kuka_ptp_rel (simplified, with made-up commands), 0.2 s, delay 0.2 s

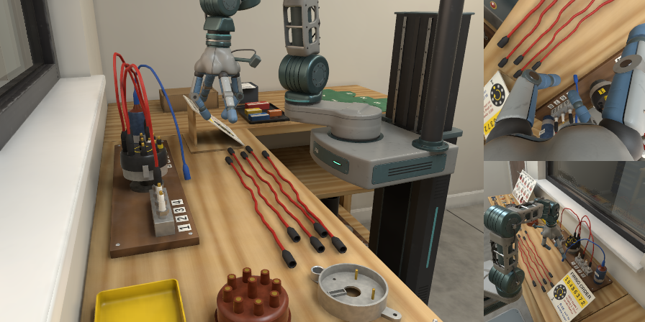R joints 51 -76 0 109 2 66 22, 475 3 1028, 8 2 -100, 100 0 8, 26, tips 0 -23 157, 124 0 138, 0 22 157, -124 0 138. Torso joints 573. Base. Camera 755 963 1283, -32 -88 -36, -94 34 -2

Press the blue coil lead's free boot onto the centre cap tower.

PTP_REL {A1 -0.78, A2 -1.26, A3 1.00, A4 1.44, A5 -0.56, A6 -3.82, A7 -9.97}
GRIP(26.1)
